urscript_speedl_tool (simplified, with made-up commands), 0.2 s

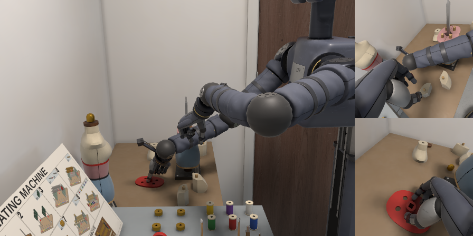R -136 654 1313, -42 91 7, 17 0 99, 20, tips 15 22 125, 15 72 126, 7 44 75, -10 40 66, -21 39 59. L 50 418 1110, 15 97 20, 81 0 -59, 10, tips 14 -29 124, 15 -66 126, 6 -44 74, -10 -40 66, -21 -39 60. Base. Camera 680, -1 29 96, 100 3 0

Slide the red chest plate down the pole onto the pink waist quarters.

right: speedl(in_tool([-0.005, 0.002, 0.023, 0.00, 0.00, 0.00]), a=5)
right: rq_move(203)
right: set_thumb([0.000, 0.000, 0.000])
right: set_index([0.000, 0.000, 0.000])
right: set_middle([0.000, 0.000, 0.000])
right: set_ring([0.000, 0.000, 0.000])
right: set_little([0.000, 0.000, 0.000])
left: speedl(in_tool([0.000, 0.000, 0.000, 0.00, 0.00, 0.00]), a=5)
left: rq_move(227)
left: set_thumb([0.000, 0.000, 0.000])
left: set_index([0.000, 0.000, 0.000])
left: set_middle([0.000, 0.000, 0.000])
left: set_ring([0.000, 0.000, 0.000])
left: set_little([0.000, 0.000, 0.000])
set_base([0.000, 0.000, 0.00])
